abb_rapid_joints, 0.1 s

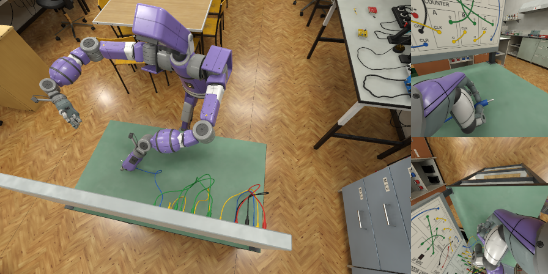R joints 138 72 -120 71 -20 67 -84, 574 -346 269, 44 89 14, 7 12 -99, 10, tips 18 29 107, 18 65 108, 6 44 74, -10 40 66. L joints 100 15 -94 82 40 -42 99, 598 -124 39, 0 -56 -83, -100 -1 0, 1, tips 17 -34 107, 20 -56 109, 7 -44 63, -10 -41 57. Torso joints 433. Base. Camera 764 470 1018, -43 -23 -87, -41 91 -4
T_ROB_R: MoveAbsJ [138.0,71.5,-120.0,70.7,-19.6,66.5,-84.4], vmax, fine, tool0;
T_ROB_R: g_MoveTo 10.0;
T_ROB_R: Set_thumb [17.5,29.1,106.7];
T_ROB_R: Set_index [17.5,64.6,107.7];
T_ROB_R: Set_middle [5.9,43.6,73.7];
T_ROB_R: Set_ring [-10.2,40.4,66.1];
T_ROB_L: MoveAbsJ [99.6,15.4,-93.6,81.6,39.6,-42.4,98.7], vmax, fine, tool0;
T_ROB_L: g_MoveTo 0.6;
T_ROB_L: Set_thumb [16.9,-34.4,106.5];
T_ROB_L: Set_index [19.6,-55.7,108.9];
T_ROB_L: Set_middle [6.8,-44.2,63.3];
T_ROB_L: Set_ring [-9.8,-41.2,56.7];
Set_torso [433.1];
Set_base [0.0,0.0,0.0];

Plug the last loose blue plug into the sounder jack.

T_ROB_R: MoveAbsJ [138.0,71.6,-120.0,70.8,-19.7,66.5,-84.3], vmax, fine, tool0;
T_ROB_R: Set_index [17.3,64.4,108.2];
T_ROB_R: Set_middle [5.8,43.7,73.9];
T_ROB_R: Set_ring [-10.2,40.4,65.4];
T_ROB_L: MoveAbsJ [103.0,19.0,-90.9,85.1,46.5,-46.0,98.4], vmax, fine, tool0;
T_ROB_L: g_MoveTo 0.0;
T_ROB_L: Set_thumb [19.3,-46.4,100.3];
T_ROB_L: Set_index [21.1,-43.7,101.5];
T_ROB_L: Set_middle [6.8,-44.5,63.3];
T_ROB_L: Set_ring [-9.8,-43.2,55.7];
